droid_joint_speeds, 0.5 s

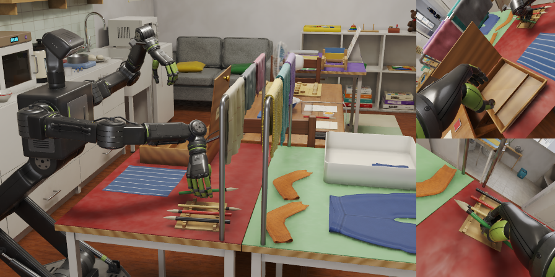R joints 90 13 -97 56 -124 97 -50, 655 -190 828, 23 2 -97, 10 -99 1, 0, tips 16 44 123, 21 54 125, 4 52 124, -13 49 121, -28 54 109. L joints 113 81 -59 117 106 -100 22, 337 333 1096, 1 1 -100, -94 34 0, 50, tips 15 -14 124, 21 -79 126, 4 -80 126, -12 -80 122, -28 -81 109. Torso joints 290. Base. Camera 1015 -1747 1527, -22 93 -30, 97 22 -1

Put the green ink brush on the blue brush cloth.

[0.13, 0.26, 0.02, 0.63, 0.11, 0.12, -0.23, 1.00, 0.000, 0.000, 0.000, 0.000, 0.000, 0.000, 0.000, 0.000, 0.000, 0.000, 0.000, 0.000, 0.000, 0.000, 0.000, 0.00, 0.00, 0.00, 0.00, 0.00, 0.00, 0.00, 0.48, 0.000, 0.000, 0.000, 0.000, 0.000, 0.000, 0.000, 0.000, 0.000, 0.000, 0.000, 0.000, 0.000, 0.000, 0.000, 0.000, 0.000, 0.000, 0.000]
